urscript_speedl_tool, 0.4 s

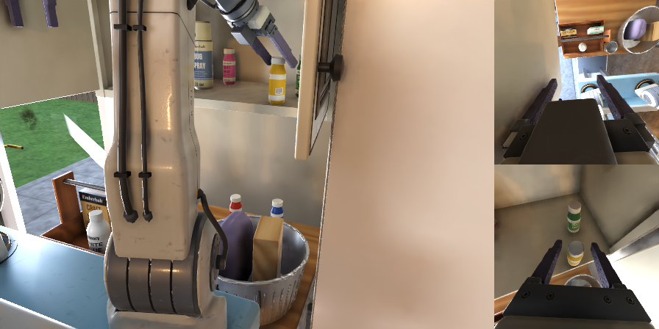R 71 74 788, 55 66 52, 69 0 -73, 58. L -401 -1 718, 0 100 0, 93 0 -37, 80. Camera 1574, 0 37 93, 100 -1 0

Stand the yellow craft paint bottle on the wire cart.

speedl(in_tool([0.000, 0.000, 0.000, 0.00, 0.02, 0.00]), a=5) # right
rq_move(254) # right
speedl(in_tool([0.000, 0.000, 0.000, 0.00, 0.00, 0.00]), a=5) # left
rq_move(0) # left
